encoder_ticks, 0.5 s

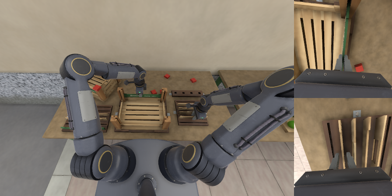R joints 28 32 2 119 -45 28 -76, 358 -340 37, -1 1 -100, 100 -1 -1, 24. L joints -3 53 23 88 -46 58 -41, 504 55 101, -1 0 -100, 100 0 -1, 5. Torso joints 535. Base. Camera 45 0 746, 56 1 -83, 1 -100 0
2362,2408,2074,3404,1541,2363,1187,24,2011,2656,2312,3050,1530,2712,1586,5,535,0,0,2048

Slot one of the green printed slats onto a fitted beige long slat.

2359,2423,2067,3401,1532,2352,1195,0,2009,2658,2307,3054,1524,2703,1592,24,535,0,0,2048
